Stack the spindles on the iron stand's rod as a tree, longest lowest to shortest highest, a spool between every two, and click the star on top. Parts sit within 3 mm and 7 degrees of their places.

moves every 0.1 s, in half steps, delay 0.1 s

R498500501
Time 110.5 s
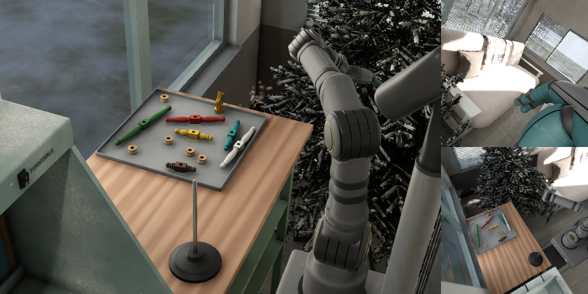C536 R591695569526594522596477485081t513490603i518589604m503590605e566660483

B501495500
B502484499
B504469497
B506455496
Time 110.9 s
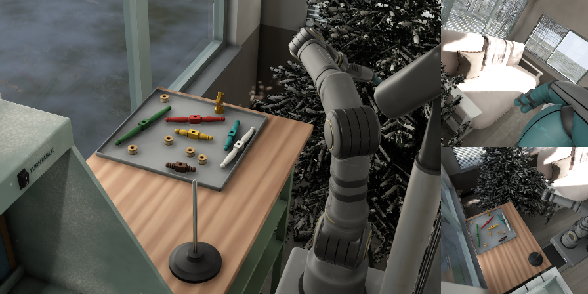C536 R592695575526594523596477485081t513490603i518589604m503590605e567660489

B507446496
B507443496
B507445496
B507451497
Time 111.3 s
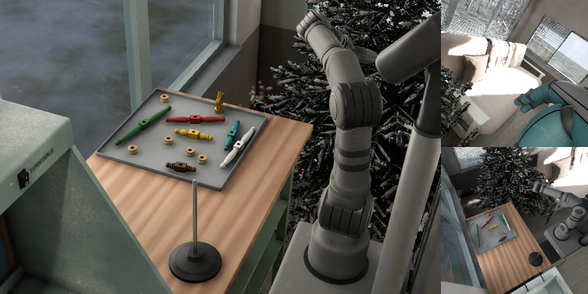C536 R599696599526594522596477484081t513490603i518589604m503590605e572660512

B505463497
B503478498
B501491499
B502496500
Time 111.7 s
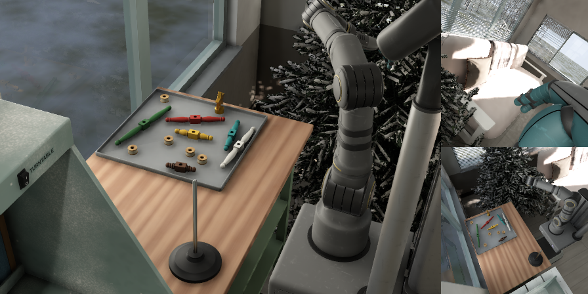C536 R602696610526594522596477483081t513490603i518589604m503590605e575660523

B502497500
hold
B501498500
hold
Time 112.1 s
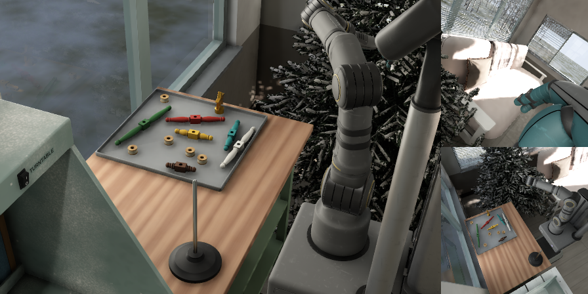C536 R602696611526594522596477483081t513490603i518589604m503590605e575660524

B501498500
B501497499
B502496499
B503495499
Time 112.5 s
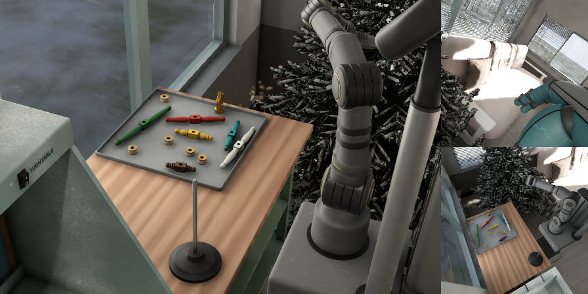C536 R602696612526594522596477483081t513490603i518589604m503590605e575660526

B503495500
B503494500
B503494499
B504493499
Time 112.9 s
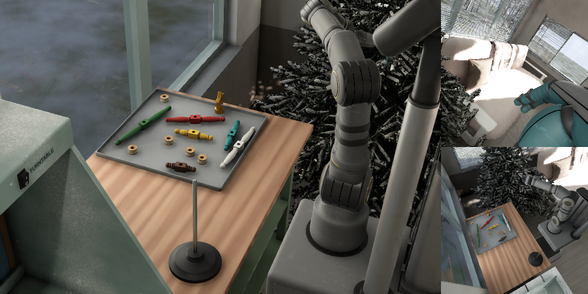C536 R602696614526594522596477483081t513490603i518589604m503590605e574660529

B504492499
B504491499
B504491499
B505491499
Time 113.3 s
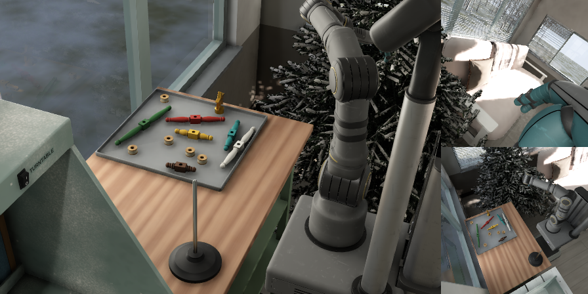C536 R602696618526594522596477483081t513490603i518589604m503590605e574660533

B505491499
B505491499
B505490499
B505490499
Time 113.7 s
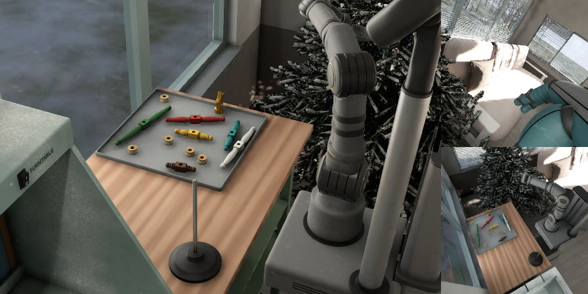C536 R601696623526594522596477482081t513490603i518589604m503590605e574660537

B505490499
B505490499
B505490499
B505491499
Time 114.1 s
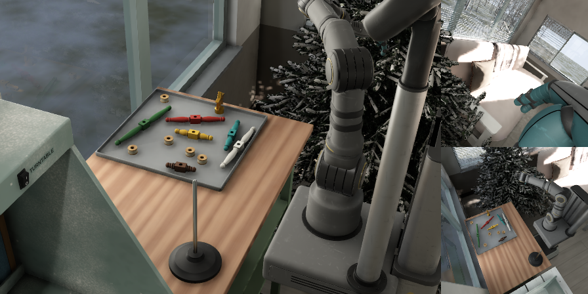C536 R601696628526594522596477482081t513490603i518589604m503590605e573660542

B504491499
B504491499
B504492499
B504493499
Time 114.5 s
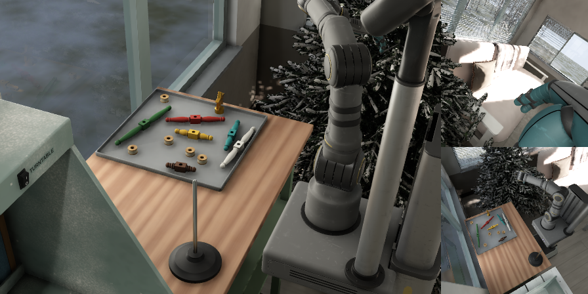C536 R601696632526594522596477482081t513490603i518589604m503590605e573660546

B504493500
B503493500
B503494499
B503495499
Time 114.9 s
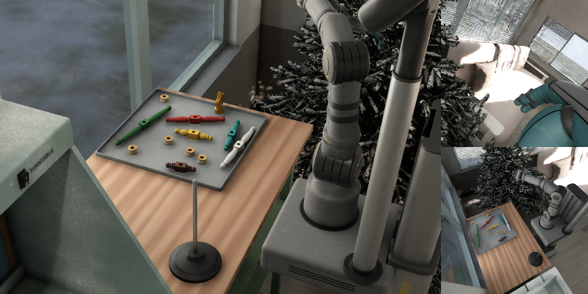C536 R601696635526594521596477482081t513490603i518589604m503590605e573660549

B502496500
B502496500
hold
B501498500
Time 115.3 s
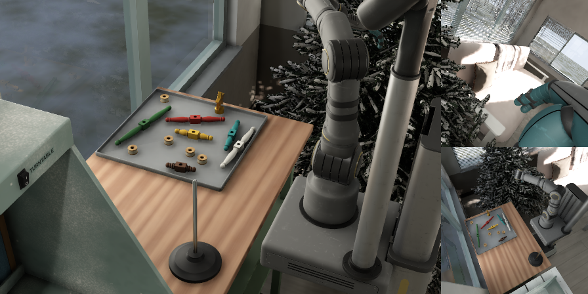C536 R601696637526594521596477481081t513490603i518589604m503590605e573660551

hold
hold
hold
hold
hold
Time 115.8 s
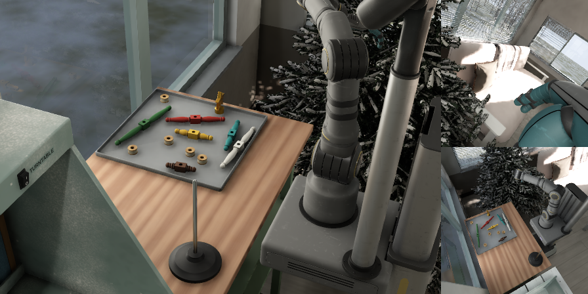C536 R601696637526594522596477481081t513490603i518589604m503590605e573660551

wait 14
B500496500
B500486500
B499473500
B499466500
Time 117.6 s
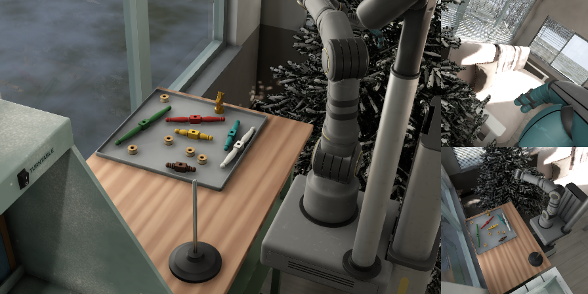C536 R602695639526594522596477481081t513490603i518589604m503590605e575660556

B499471500
B500485500
hold
hold
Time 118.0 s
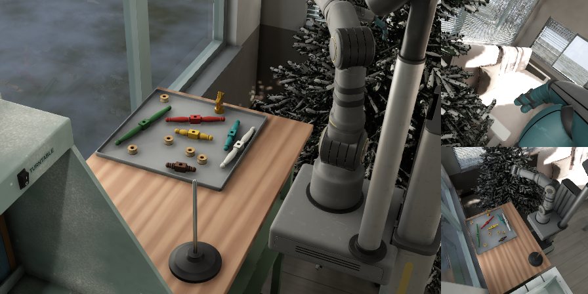C536 R607696650526594521596478482081t513490603i518589604m503590605e578660564

hold
hold
hold
hold
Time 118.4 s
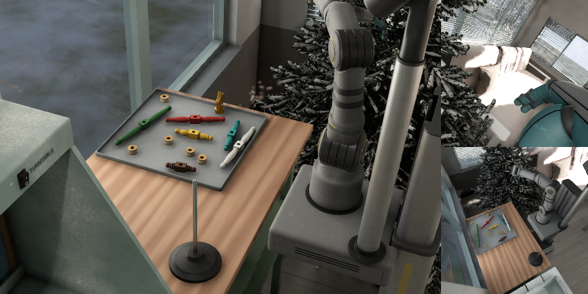C536 R606696649526594522596477481081t513490603i518589604m503590605e578660563

hold
R496504501498498501500
R487514503492492506500
R475528505483484514500
R459546507472472523500
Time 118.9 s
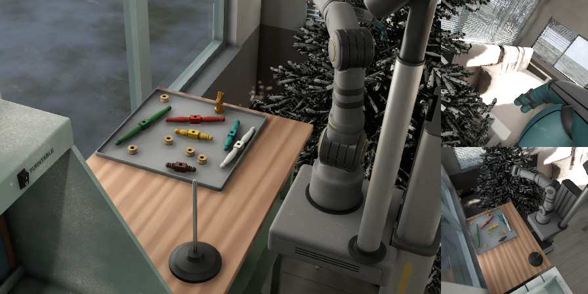C536 R605697649523595519597480485081t513490603i518589604m503590605e578660564

R444564507463460530500
R424578505453448538500
R403588501447436546500
R384594496443422554500
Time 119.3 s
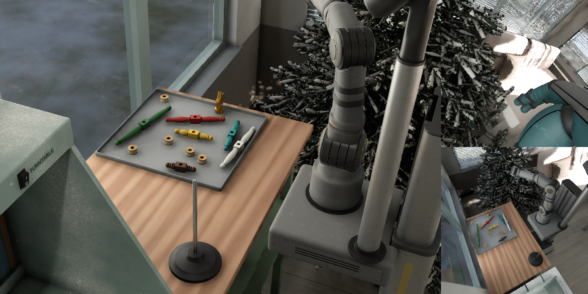C536 R594709649503600500599497512081t513490603i518589604m503590605e579660566

R366596490444410561500
R351592482446400567500
R339584476451392573500
R331574470461388578500
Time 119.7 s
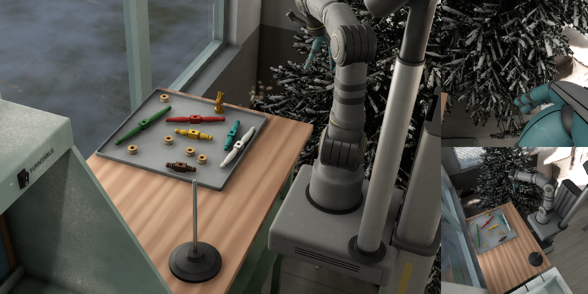C536 R572723646479591465576538553081t513490603i518589604m503590605e580661570

R326562466471384582500
R327550465482386586500e494506533
R329538466495390589500e488508536
R337528470508396589500e485508535
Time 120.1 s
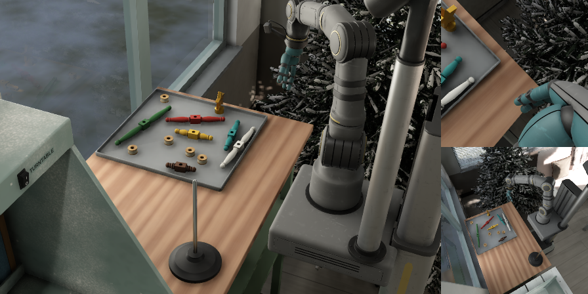C536 R545731640472573438511566574081t513490603i518589604m503590605e580662576

R346522475521406586500e484510534
R358516484530418581500e482510532
R369514491538432575500e480512532
R382512498543444568500e479512528
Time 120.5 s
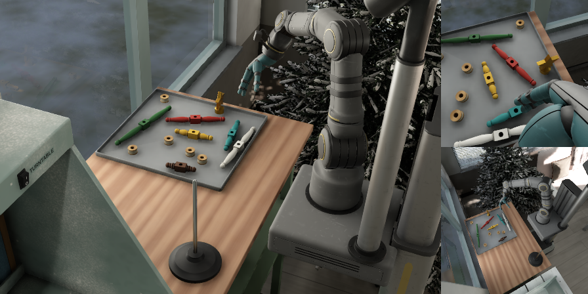C536 R522734636472569433449548571081t513490603i518589604m503590605e577663581

R397514503545456562500e477512526
R411514508546464553500e476510522
R422514512545474543500e477510519
R436516513542480536500e478508518
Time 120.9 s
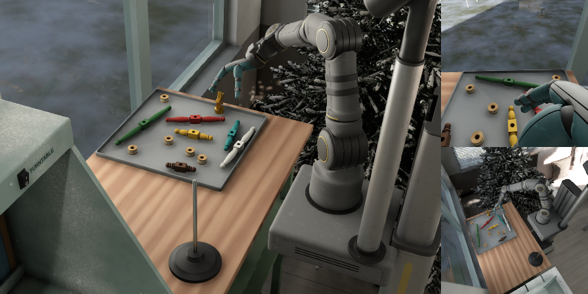C536 R507736637464574443424512564081t513490603i518589604m503590605e574665585

R447516514537486527500e482508512
R459516513532492520500e483508511
R469512512527494514500
R479508509519496510500
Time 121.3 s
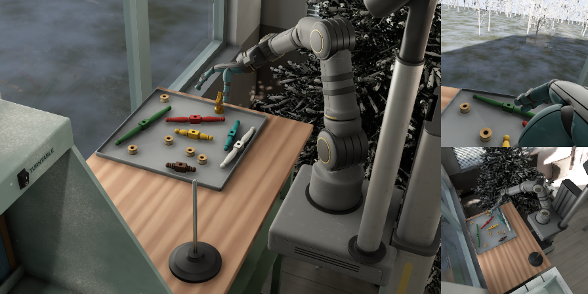C536 R499739640458579455420491559081t513490603i518589604m503590605e571666587

hold
R494502502
hold
hold
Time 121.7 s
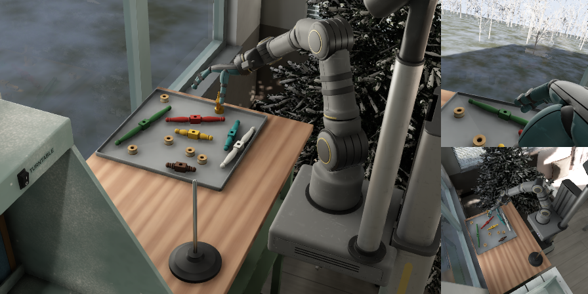C536 R498740641456580458420486558081t513490603i518589604m503590605e571667587

hold
R482510507t500502501i500498501m500497500
R464520516t500508501i500492501m500492500
R436536529t500511501i500489501m500488500
R413548539500502500500t500512500i500488500m500488500
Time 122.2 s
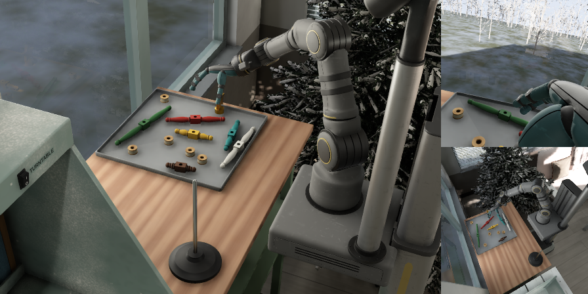C536 R494742642456580458420486558072t513497605i518581606m503582605e568669591

R396556543t500512500i500489500m500488500
R384562548t500512500i500489500m500488500
R381566550t500505500i500497500m500498500
R379568551t501516498i500491499m500495499
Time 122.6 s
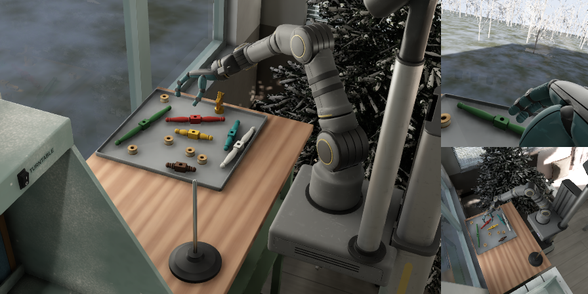C536 R477751650457580458420487558047t513510605i518569606m504569605e559679601

R381568550t500504500i500497500m500496500
R384570548t500508499i500494499
R394574537t501518496i500487498m500491499
R408578526t500497500i500501500m500499500
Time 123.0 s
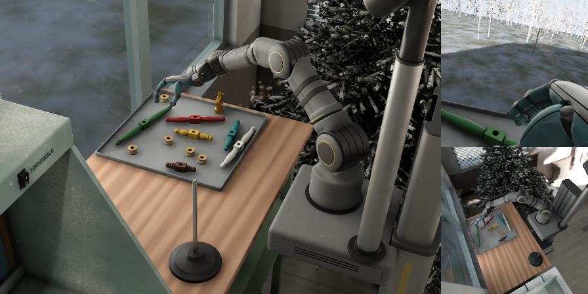C536 R460762657457580458420487558029t513521603i518561605m504564605e547697609

R429570514503502500500i500504501
R451558506t499488502
R473538501
hold
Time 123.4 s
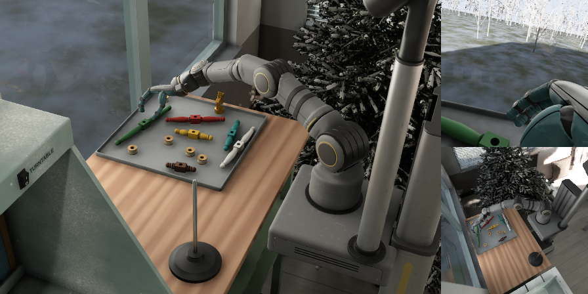C536 R450772659457580459420486558038t513514604i518565605m504565605e541710610

hold
hold
hold
hold
R496514495
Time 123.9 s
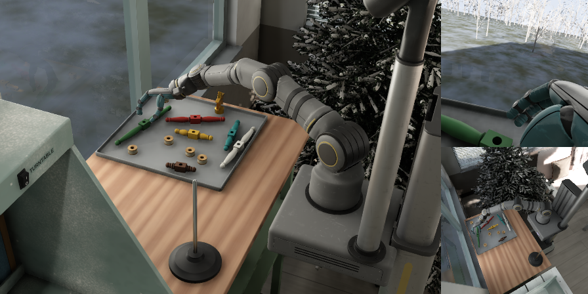C536 R450773659456580459420486559039t513513604i518565605m504565605e541711610

R492528491500498500500t500504500i500497500m500497500
R491540489i500498500m500499500
R492540491t501513498i500492499m500496499
R495528494t500503500i500497500m500497500
